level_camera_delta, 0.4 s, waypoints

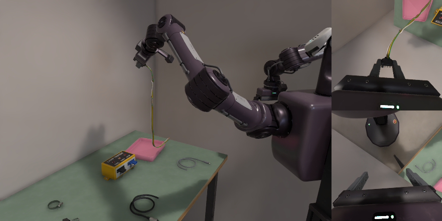R 460 361 1064, 0 100 0, -98 0 -19, 110. L -100 142 1078, -31 53 79, -52 60 -61, 32. Camera 643, 1 31 95, 100 -2 0

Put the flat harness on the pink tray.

R500500500500500500500 L457507593501478550469
